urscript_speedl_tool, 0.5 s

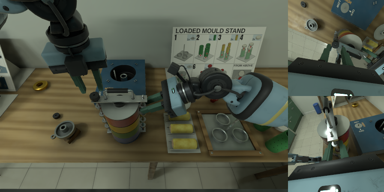R 2 346 247, -86 51 0, -1 -1 100, 21. L -141 255 245, -2 100 1, 98 1 22, 34. Base. Head 0 50. Camera 1319, 0 77 64, 100 0 0

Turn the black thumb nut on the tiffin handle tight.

speedl(in_tool([0.000, 0.000, 0.000, 0.00, 0.00, 0.00]), a=5) # right
rq_move(255) # right
speedl(in_tool([0.000, -0.002, -0.001, 0.01, 0.01, -2.03]), a=5) # left
rq_move(177) # left
set_base([0.000, 0.000, 0.000])
set_head([0.00, 0.00])
